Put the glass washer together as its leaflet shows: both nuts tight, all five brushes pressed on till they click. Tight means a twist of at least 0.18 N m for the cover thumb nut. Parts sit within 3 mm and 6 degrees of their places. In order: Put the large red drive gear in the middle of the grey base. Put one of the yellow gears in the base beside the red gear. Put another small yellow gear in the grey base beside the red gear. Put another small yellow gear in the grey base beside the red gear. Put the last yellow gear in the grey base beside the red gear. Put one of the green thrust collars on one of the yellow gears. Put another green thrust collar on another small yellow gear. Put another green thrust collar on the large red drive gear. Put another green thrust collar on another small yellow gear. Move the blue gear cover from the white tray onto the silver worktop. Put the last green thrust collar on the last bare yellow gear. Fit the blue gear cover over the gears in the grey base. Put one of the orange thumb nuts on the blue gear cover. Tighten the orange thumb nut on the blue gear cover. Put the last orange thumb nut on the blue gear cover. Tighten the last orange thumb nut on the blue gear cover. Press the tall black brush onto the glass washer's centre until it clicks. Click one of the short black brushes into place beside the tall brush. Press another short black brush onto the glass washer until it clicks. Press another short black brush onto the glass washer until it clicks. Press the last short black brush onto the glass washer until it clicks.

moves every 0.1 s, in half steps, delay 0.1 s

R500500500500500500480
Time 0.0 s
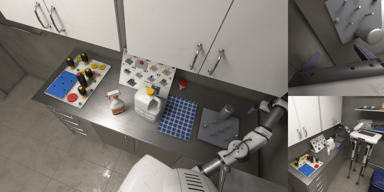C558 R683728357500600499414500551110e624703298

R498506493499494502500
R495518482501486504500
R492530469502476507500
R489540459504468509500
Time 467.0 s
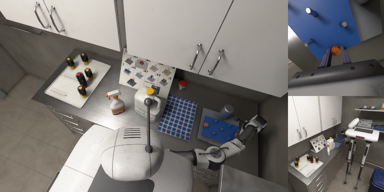C558 R667769342500600500561500579028e593706290

R499500502498602501500e498494508
R499500502500566500500
R499500502500528500500
hold
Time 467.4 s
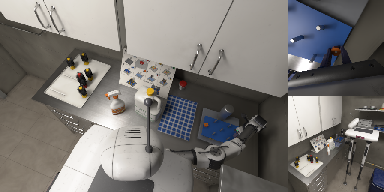C558 R667769342500600500596500526028e592704291

hold
R499500502500498500510
hold
hold
hold
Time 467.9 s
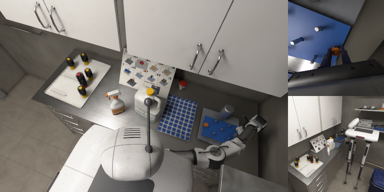C558 R667769342500600500597500524033e592704291

R501500498500494500500
R501500498500466500500
R501500498500432500500
R500500500500414500500e501506498
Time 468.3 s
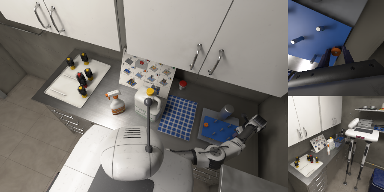C558 R667769342500600500595500532038e592705291

R500500500500416500500
R500500500502446501500
R500502500502478501500
R501502498500496500500
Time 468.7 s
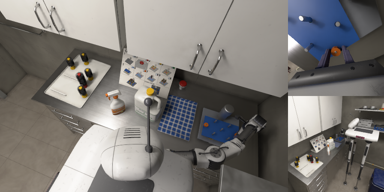C558 R667769342500600500565500576038e593706290

R500500500500500500462
hold
hold
hold
